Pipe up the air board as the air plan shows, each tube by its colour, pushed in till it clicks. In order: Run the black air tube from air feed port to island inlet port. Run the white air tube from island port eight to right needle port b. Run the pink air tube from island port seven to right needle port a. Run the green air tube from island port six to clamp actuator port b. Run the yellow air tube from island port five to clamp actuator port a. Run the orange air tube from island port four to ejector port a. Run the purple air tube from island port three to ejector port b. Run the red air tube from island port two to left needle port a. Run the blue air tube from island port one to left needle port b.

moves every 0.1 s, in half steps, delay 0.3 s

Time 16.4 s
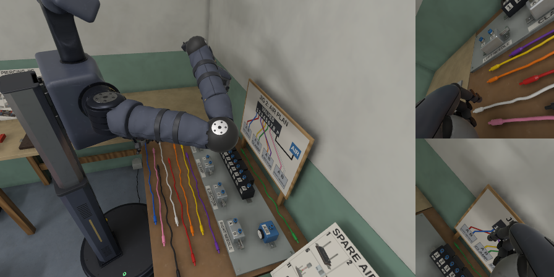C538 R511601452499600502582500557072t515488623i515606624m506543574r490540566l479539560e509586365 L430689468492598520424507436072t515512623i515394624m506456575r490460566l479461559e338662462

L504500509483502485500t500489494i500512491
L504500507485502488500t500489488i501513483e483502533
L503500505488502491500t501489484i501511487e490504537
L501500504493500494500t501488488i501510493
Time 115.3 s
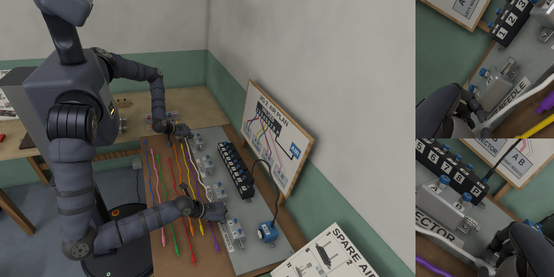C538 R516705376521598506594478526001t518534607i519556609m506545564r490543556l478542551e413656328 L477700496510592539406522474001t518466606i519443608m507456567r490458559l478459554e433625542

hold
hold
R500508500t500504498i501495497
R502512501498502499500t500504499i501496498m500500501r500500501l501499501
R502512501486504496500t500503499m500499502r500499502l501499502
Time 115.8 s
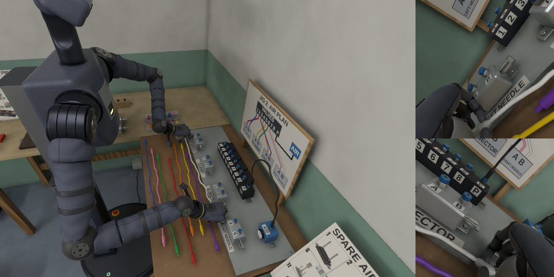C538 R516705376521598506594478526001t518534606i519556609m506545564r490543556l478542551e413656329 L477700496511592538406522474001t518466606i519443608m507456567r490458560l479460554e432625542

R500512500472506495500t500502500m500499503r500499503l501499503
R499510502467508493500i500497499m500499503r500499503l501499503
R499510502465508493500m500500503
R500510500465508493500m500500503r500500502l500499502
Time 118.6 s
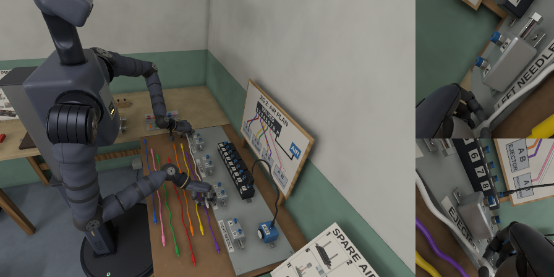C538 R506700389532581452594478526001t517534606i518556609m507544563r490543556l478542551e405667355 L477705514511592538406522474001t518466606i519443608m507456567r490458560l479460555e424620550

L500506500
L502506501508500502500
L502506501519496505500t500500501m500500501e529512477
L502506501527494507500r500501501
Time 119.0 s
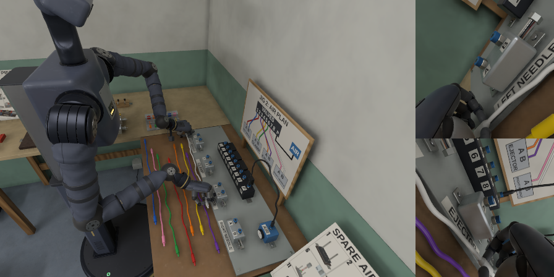C538 R506700389532582452594478526001t517534606i518556609m507544563r489543556l478542551e405667355 L477706514511592538406522474001t518466606i519443608m507456567r490458560l479460555e424620550

L502506499528494510500i500502500l500501501
L500506500530494510500i500501500m499500501
L500506500531492508500t501500500m499500502r500500501l500500501
L499506502525494507500
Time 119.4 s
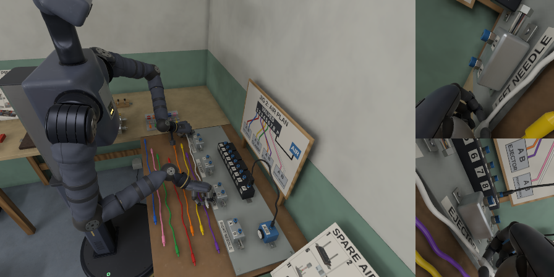C538 R506700389532582452594478526001t517534606i518556609m507544563r489543556l478542551e405667355 L478706514506586551406522474001t517466606i519443607m507456568r490459561l479460555e429622546

Lr500500501l500500501
hold
Lm500500501
hold
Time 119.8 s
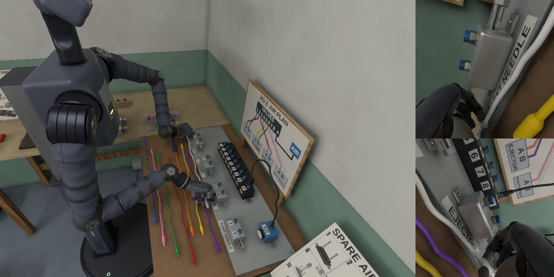C538 R506700389532582452594478526001t517534606i518556609m507544563r489543556l478542551e405667355 L477705514500575566406522474002t518466606i519443607m506456570r490459562l479460556e434627539

R502498501t501511495i502489494m500500501r500500501l500500501 Lt501495498i501505499
R502494501t503517490i504484489 L499500502t501488494i502511495m500500499r499500499l501500499
R502490501506500502500t503521487i504481486 L499492502496500499500t502482489i503517490m500500497r499500497l501499498
R500488500512500503500m500500499r500500499l500500499 L499482504490500497500t502482489i504518489e495480519
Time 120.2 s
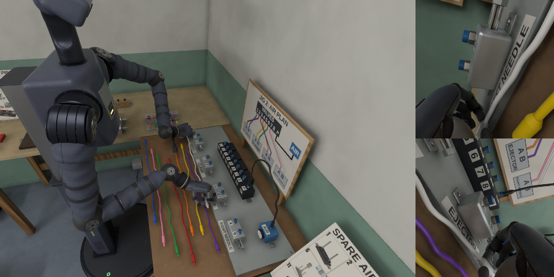C538 R506700389532582452594478526001t517534606i519556609m507544563r490543556l478542551e405667355 L477705514500575566406522474002t518466606i519443607m506456570r490459562l478460556e435627539

R499484498519502505500t503520488 L502466501481500495500t502485492i503515492m500500497r500499497l500499498e490468528
R499480498527502507500i504481486m500501499 L504456493473500493500t501490496i501510495m500500497r500499497l500500498
R502476494533502509500 L511450482467502491500t502492497i502508496m500500497l500499498
R504474493537502510500 L517452474465502491500m500500497r500499498l500499498
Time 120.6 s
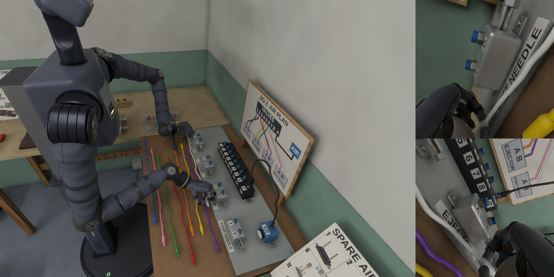C538 R506698389531585457594478525000t518535606i519555608m507544564r490543557l478542552e405667354 L477703514501578562406522473000t517464605i519444607m506456568r490459560l479459554e434625541

R505472489537502510500 L527452462463502490500i502509495m500499498r500499498l500499498
R510472480537502510500 L534450449463504492500
R516472471535506509500 L542446437465504493500e509476506
R520472466533508507500 L546446430467506491500e522478496
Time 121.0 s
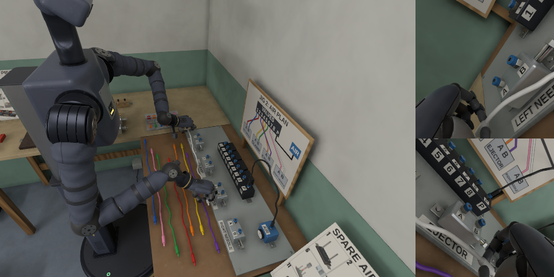C538 R506693389524595479596480518000t518535606i519555608m507545563r490542556l478542551e405666350 L480693509507591541407521469000t518465606i520444608m506456564r490458557l478458552e429617548

R520474464532512505500 L550450424469508492500
R518476463530518504500 L551460425469510494500
R517480467529524502500 L550470429468512495500
R515484475529526500500 L546478436470514496500t501491496i501510494
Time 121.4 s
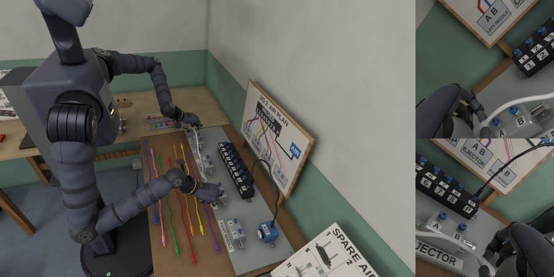C538 R509688384518598500598482510000t518535606i519555608m507545563r490542556l478542551e408664343 L489683496513597519407519467000t518465606i519444608m506455563r490457556l478458551e430613550

R513486483529524500500 L543486435469514494500t502489494i502511492e518500486
R513486489530524498500 L544490431468512495500t502487493i503513491
R515486481526524497500 L549490426470512496500t502485492i503515490
R520486464522526496500 L558492424474512497500t503484491i504516489
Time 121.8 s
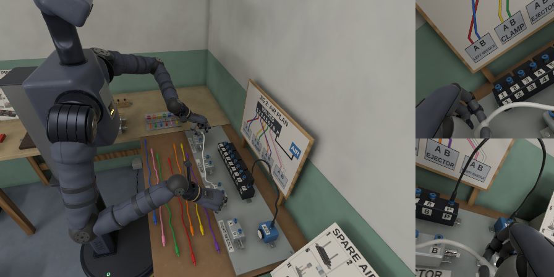C538 R513683378519596522598484488000t518535606i519555608m507545563r490542556l478542551e408664344 L501676478518598493405515472000t518465606i518444608m506455563r490457556l478458551e435612547

R526484451522528496500 L564494426476512498500t503482490i504518488e538510460
R527484445522528494500 L567496427474512497500e538508459
R525486453525526492500 L562498432471512498500
R524490465527522491500 L554500440469510500500
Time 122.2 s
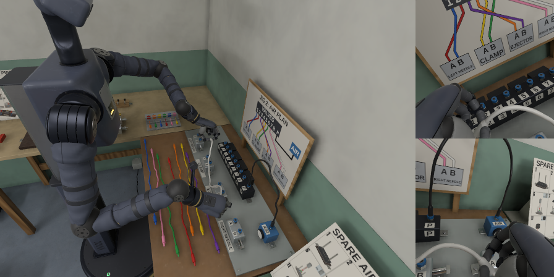C538 R517679373526590535593486467000t518535606i519555608m507545563r490542556l478542551e406665349 L513674462519594471403512478000t518464605i519444608m506455563r490457556l478458551e441614541

R521490475528522489500e498500506 L546500444467508499500
R520494479528522487500e493498494 L544502446467508499500
R522496479529522485500e493498496 L544504446467508499500
R524498480529522485500e498500501 L543506447466508501500
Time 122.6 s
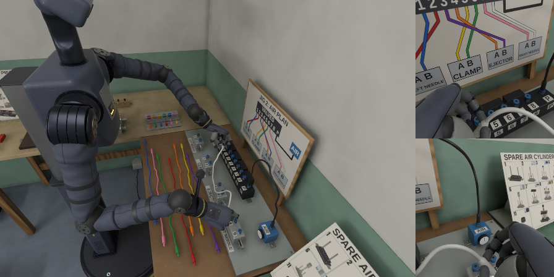C538 R524676364538580546585489448000t518535606i519555608m507545563r490542556l478542551e407666352 L526673446516585450402509484000t517464605i519444608m506455563r490457556l478458551e448617533

R528500483527520485500e500500506 L544506446466510501500
R529502485528520483500e502502507 L544506444466510503500
R529506485526518482500e505502505 L547504442468508504500
R527514485523514485500e505500497 L550506439472504503500
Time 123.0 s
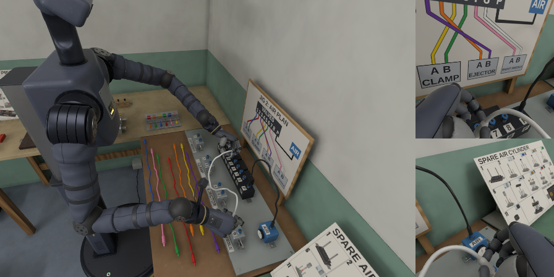C538 R529675360554564554574494433000t518535606i519555608m507545563r490542556l478542551e407666351 L535673434511570429401505489000t517464605i519444608m506455563r490457556l478458551e452621524

R520520489518508488500e504498493 L544510444479502502500
R510524494511504491500 L530522458485502500500
R501520498506502493500 L516522478492500500500
R498510501 L506512493
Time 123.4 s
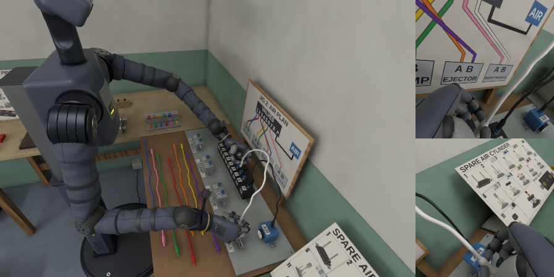C538 R536676357567547558565500424000t518535606i519555608m507545563r490542556l478542551e408666352 L545674420506552415400501494000t518464605i519444608m506455563r490457556l478458551e461618509

R498502501500500500500 Lt503484491i504516488
Rt503519489r500501499 Lt503488495i503512492m500499499r500499499
Lt502493497i502508494
hold
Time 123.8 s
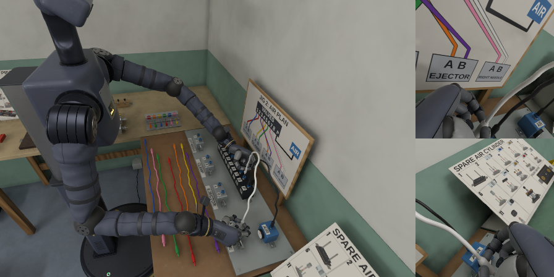C538 R537680357569542559565500424000t518535606i519555608m507545563r490542556l478542551e407666351 L548677416505547412400500494000t518464605i519444608m506455563r490457556l478458551e465618497

hold
hold
hold
hold
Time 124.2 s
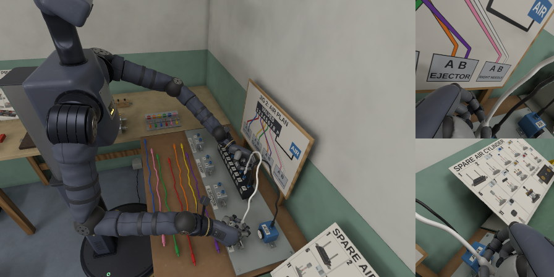C538 R537680356569542559565500424000t518535606i519555608m507545563r490543556l478542551e407666351 L548677416505547412400500494001t518465606i519444607m506454562r490457555l478458551e465618497

R502508501505500491500 L499508502501500496500
R502516501510500484500 L499514502502500492500
R500524500510500484500 L501520504502500494500
R498524499508500488500 L501520502501500496500
R499520498 L500516500
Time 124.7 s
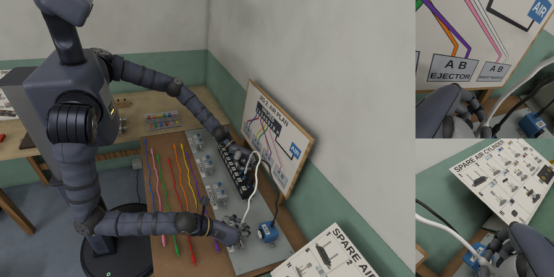C538 R537680357570539559565500424000t518535606i519555608m507545563r490543556l478542551e407666351 L548677416506548412400501494001t519465606i519444607m506454562r490457555l478458551e464619497

R499514498 L498512499
R499512502 L500512500
R499512502 L498514499
R500514500499500502500 L498516501t501492497i502510495m500500501r500500501
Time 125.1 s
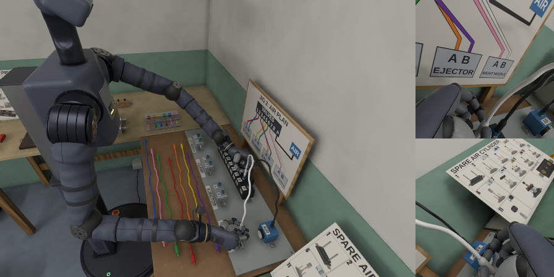C538 R537684356573530561565498424000t518535606i519555608m507545563r490543556l478542551e406665347 L549682416507548413400504494001t519465606i519444607m506454562r490457555l478458551e463622495

R500518500 L497518503t501490496i502512493
R499516502 L499516502t501488495i501513492
Lt501486493i501515490
Rt502519490i505480485 Lt502484492i504517489
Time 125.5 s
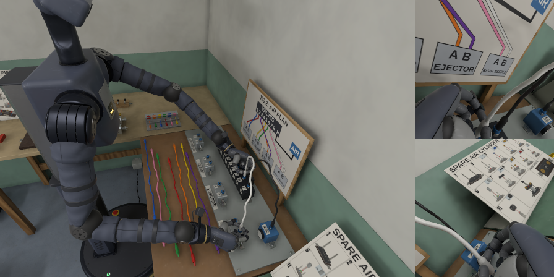C538 R537686356573530561565498424000t518535606i519555608m507545563r490543556l478542551e407665347 L548683416507548413400505494001t519465605i521444607m506454562r490457555l478458551e463623493

Lt502482491i504518487
hold
hold
Lt501483491
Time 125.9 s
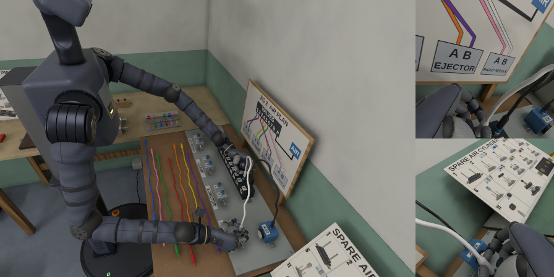C538 R537687356573530561565498424000t518535606i519555608m507545563r490543556l478542551e407665347 L548684416508548413400505494000t519464605i519444607m506454563r490457556l478458551e463624493

hold
hold
R499514502500500500500 L499514502506500502500
R497516503497500497500 L500518500510500503500
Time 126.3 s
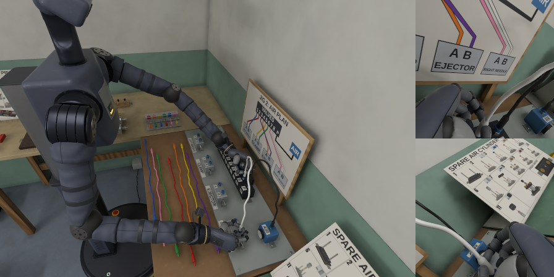C538 R537687356573530561565498424000t518535606i519555608m507545563r490543556l478542551e407665347 L548684416508548413400505494000t519464605i519443607m506454563r490457556l478458551e463624493

R497522503 L498522499510500503500
R499526502 L498524501
R499528502 L497528503
R499532504 L498532506503498503500
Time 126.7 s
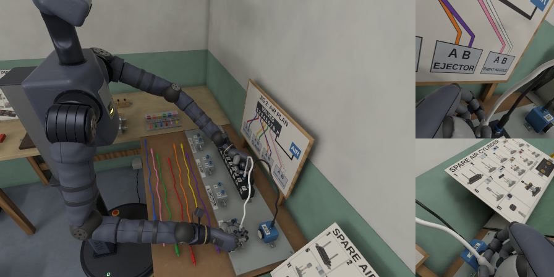C538 R537687356574529561564496424000t518535606i519555608m507545563r490543556l478542551e407665347 L548684416507551414400505495000t519464605i519443607m506454563r490457556l478458551e463623492

L499530504
hold
R498524501
hold
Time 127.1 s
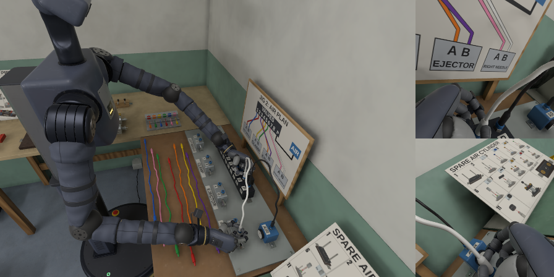C538 R537688356574528561564495424000t519535606i519555608m507545563r490543556l478542551e407665346 L548686416508552415400505494000t519463604i519443607m506454563r490457556l478458551e463623491

hold
Rt501519488i505481486
hold
R498520501 L497522503501500502500
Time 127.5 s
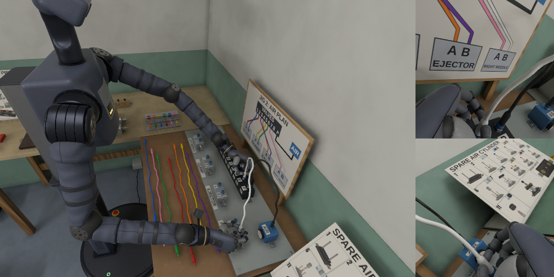C538 R537689356574528561564495424000t519535606i519555608m507545563r490543556l478542551e407665346 L548686416508553415400505494000t520463604i519443607m506454563r490457556l478458551e463623491

R499506502502500501500 L499508502499500502500
R500496500501500498500 L499498502498500501500
R500494500501500496500 L500496500
hold
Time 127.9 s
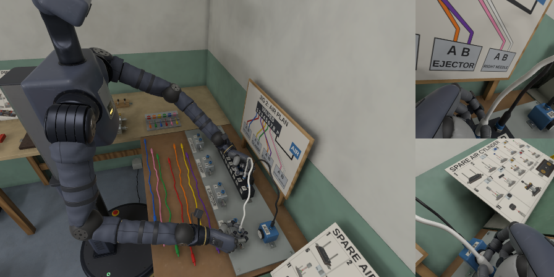C538 R537689356574529561564495424000t519535606i519555608m507545563r490543556l478542551e407665346 L548686416507553415400505494000t520463604i519443607m506454563r490457556l478458551e463623491

R500496500 Lt501485492i503516490
Lt501489494i502513493m500500499r500500499
R500498500 L499500502t500493497i501509496
R500508500500500500500 L498508501
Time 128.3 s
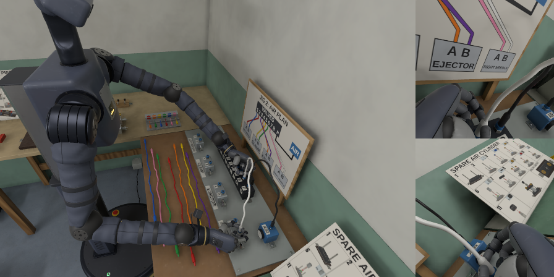C538 R537688357575527561564494424000t518535606i519555608m507545563r490543556l478542551e407665346 L548685416507552415400505494000t518463605i519443607m506454563r490457556l478458551e463623493

R498516499 L498516499i501509495
R498516499 L498518499t501491496i502510494
Rt501514492i503486491 Lt500493497i501508496
R500510500t500504498i501495498 L498512499t500498499i501503499
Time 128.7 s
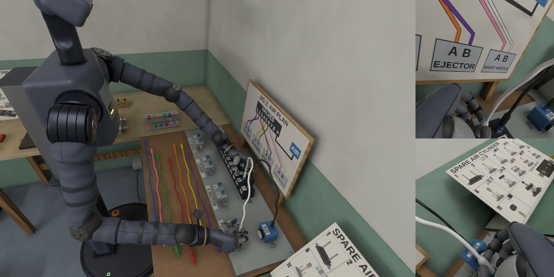C538 R537688357575526561564494424000t518535606i519555608m507545563r490543556l478542551e407664346 L548685416507551415400505494000t518464605i518443608m506454562r490457555l478458550e463623493

R500504500t500499500i500501500 L498506499t500502501i500499501
Rt500498500i500502500 Lt499503501i499498500
Rt500497500i500503499 Lt499504500i499497500
Rt499496500i499504499m500500501r500500501 Li500497500
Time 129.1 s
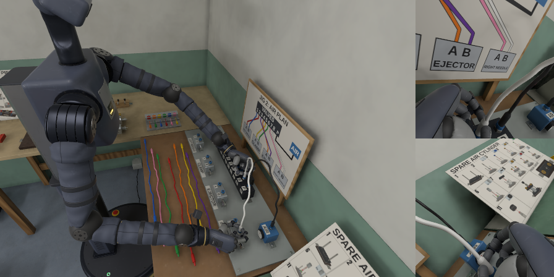C538 R537688356575526561564494424001t519535606i519556609m507545563r490543556l478542551e407664346 L548686416507552415400505494001t519464605i519442608m506454562r490457555l478458550e463623492

Rt499495501i499506500m500499505r500499502l500499501 L500498500t500501500
Rt499498500i499504500m500500506r500498506l501498505 Li500498500m500501503r500502502l500501502
R498498499t499499500i499504500m500500506r500499504l501499504 L500496506t499502501i499497499m500501506r500501503l500501503
R489494493i500502500m500499505r500499506l501498504 L500484525t499503501r500502507l501502506
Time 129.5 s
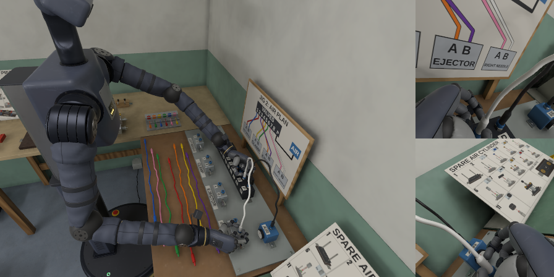C538 R537689356575527561564494424007t519530606i518560608m507545564r490543556l478542551e407664346 L548686416507552415400505494007t518468605i518439608m506454562r490457555l478458550e463624492

R479490484m500499504r500499505l501499504 L494470546502500501500m500500506r500500505l501501503
R469486477m500499503r500498503 L482462568504500501500i500499500m500500506r500501503
R461486475496498501500r500500502 L466460578508498502500m500501505r500500502l500500502
R454490477488494505500r500500501l500500501 L455462581516496502500
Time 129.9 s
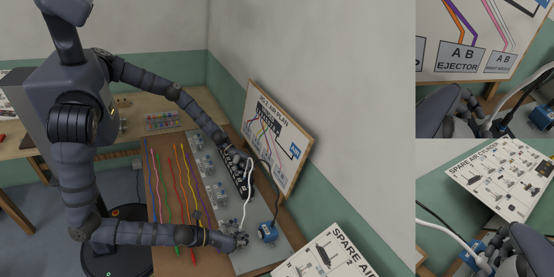C538 R535688355575527561564494424011t518529606i517565608m507544571r490541563l479539556e406664345 L548684419507552415400505494010t518470606i518435608m506456568r490459561l478460555e463623495

R451492483479490507500 L443466574520496503500r500500502
R453496491473488507500 L433476554522496504500m500500501r500500502l500500502
R457500497471486509500 L427486534524496504500
R459502499470484511500 L423496516524496504500r500501501e461508545
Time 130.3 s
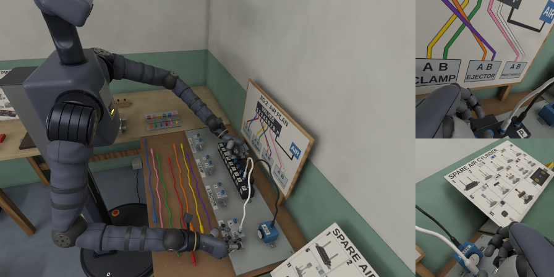C538 R528686351573531561566492425011t517529606i518565608m507543574r490540566l479539559e398661339 L542677434508558419400504492010t518471606i518435608m506457573r490459563l478460557e457618517

R460504502468484512500 L422502504524496504500r500501501l501501501
R462506504468486510500 L422506496524496504500
R462504504468486510500 L424510492524496504500
R461506506468486510500 L422512496524496504500
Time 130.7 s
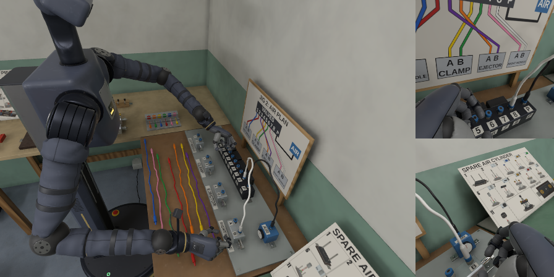C538 R517686349563551559575481437011t517529606i518565608m507543574r490540566l479539559e391655331 L525673444510573432401502489010t518471606i518435608m506457574r490460565l478460559e446620532

R461506506468484510500 L423514502524494504500e488508507
R461506508470484511500 L423516508524494504500e488506507
R461506508470486513500 L424518513524496504500e488508507
R461506506468486512500 L425520517524496504500e488508507
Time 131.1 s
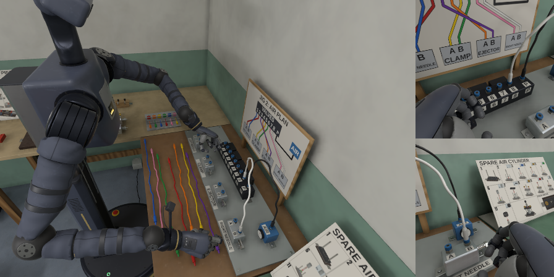C538 R508688350553568550583473451011t517529606i518565608m507543574r490540566l479539559e385650326 L508675443510584446401502485010t518471606i518435608m506457574r490460566l479461560e441623536

R461506506468484510500 L428520522524494504500e488508505
R462506508468484510500 L429520524522494504500e489508503
R462508508468486510500 L429522526523496506500
R462506508470486511500 L430522529523496506500
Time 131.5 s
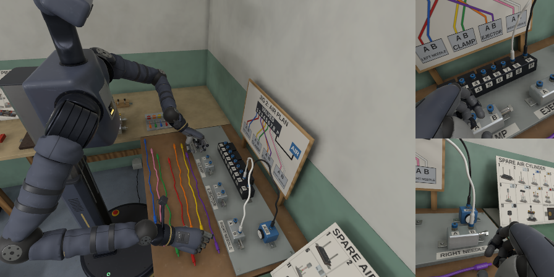C538 R499690351542583538590470467011t517529606i518565608m507543574r490540566l479539559e381644322 L492679447509592462402502481010t518471606i518435608m506457574r490460566l479461560e438625537

R461506508470486511500 L431520531524494504500
R461506508468486510500 L431520531524494504500
R461508508468486510500e493482486 L431520531524496504500e491516495
R462508508468484512500e498482485 L433520532524496504500e491516494
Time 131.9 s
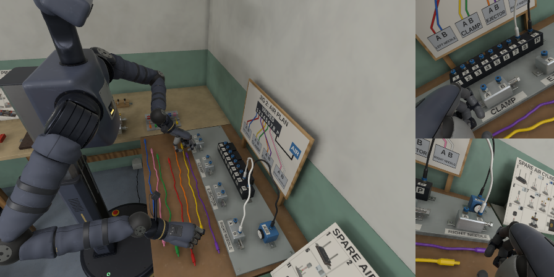C538 R490692352532592521594471484011t517529606i518565608m507543574r490540566l479539559e377640320 L477684454507597478403502478010t518471606i518435608m506457574r490460566l479461560e435627538

R463508507468484512500e496486491 L435520532524494504500e490520491
R462508508470486511500e493490496 L433520532524494504500e486524490
R461508508470486511500 L433520534524494504500e484526490
R460506510468486510500 L430522535524494504500e482526491
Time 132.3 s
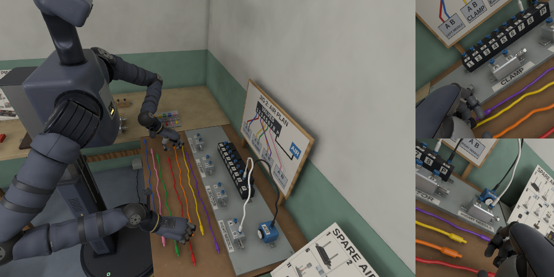C538 R481693353523597501597477502011t517529606i518565608m507543574r490540566l479539559e375637317 L462688461505600495403504474010t518471606i518435608m506457574r490460566l479461560e432631538

R458506509468486510500 L430522535522496504500e479524492
R458508509475488510500 L428522536518496503500e474522497
R459508507481492507500 L430522537514496502500e465518505
R463508507488496505500 L438518531510498503500e453516512
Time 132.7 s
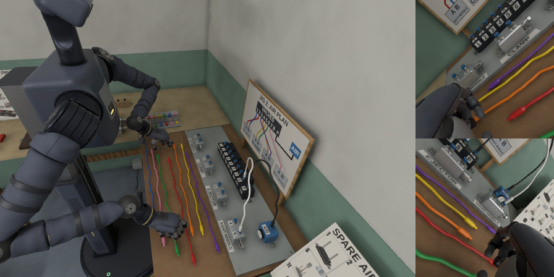C538 R473695353517596480598486516011t517529606i518565608m507543574r490540566l479539559e374635317 L447692469502599513404506471010t518471606i518435608m506457574r490460566l479461560e429636536

R471506507495496503500 L452514524e450512516
L473508515502500501500e468506512
R496502501500500500500
hold
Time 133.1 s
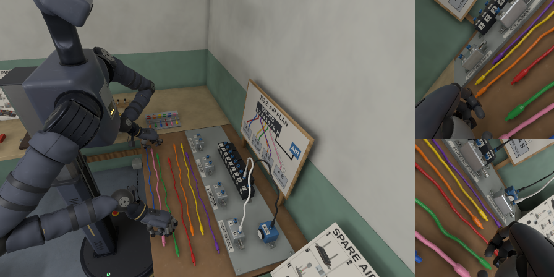C538 R464697354514594469597493523011t517529606i518565608m507543574r490540566l479539559e370634319 L433696477500598521405507470010t518471606i518435608m506457574r490460566l479461560e421640537

hold
hold
R500500500 L500502500
R500508500 L500510500492500500500
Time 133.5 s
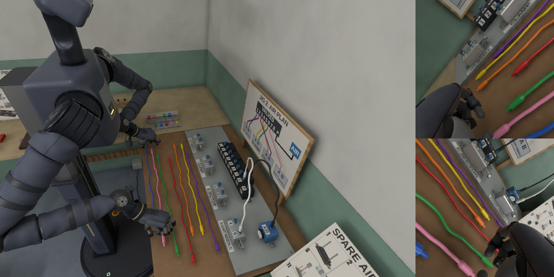C538 R463697355514594469597493524011t517529606i518565608m507543574r490540566l479539559e368633319 L431697478500598522405507470010t518471606i518435608m506457574r490460566l479461560e417641539

R500518500499500502500 L500518500481500501500
R500524500 L499522502475500501500
R500524500499500502500 L499524504475500500500
R500528500499500502500 L499528502480500499500
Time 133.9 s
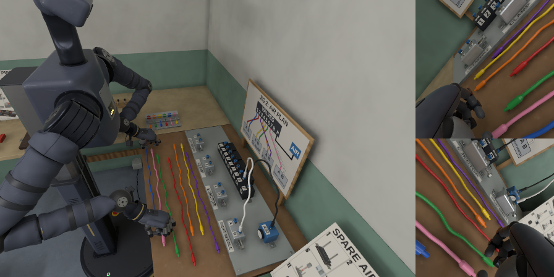C538 R463698355514594469597493523011t517529606i518565608m507543574r490540566l479539559e368633319 L431698478500598518405506470010t518471606i518435608m506457574r490460566l479461560e416640540

R500532500 L500532500487502501500e492486512
R500530500 L500530500494502500500e501496502
R500526500 L502524501
R500514500 L500514500
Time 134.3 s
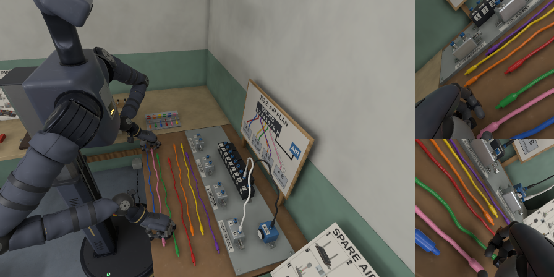C538 R463704355513594468597495524011t517529606i518565608m507543574r490540566l479539559e369636321 L431704477500600502405501469010t518471606i518435608m506457574r490460566l479461560e411635546

hold
hold
Rt500504500i500495500 Lt500496500i500504500
R500502500t500505500 Lt500495500i500505500
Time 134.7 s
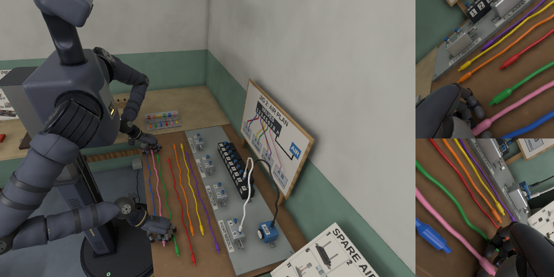C538 R463708355513594468597495524011t517529606i518565608m507543574r490540566l479539559e369638323 L431708477500600500405500470010t517471606i518435608m506457574r490460566l479461560e411635546

Ri501494499 Li500505500
Ri501495500 Lt500497500i500505500
Ri501495500 Li500505500
R500500500t500502500i500498500 Lt500498500i501505500
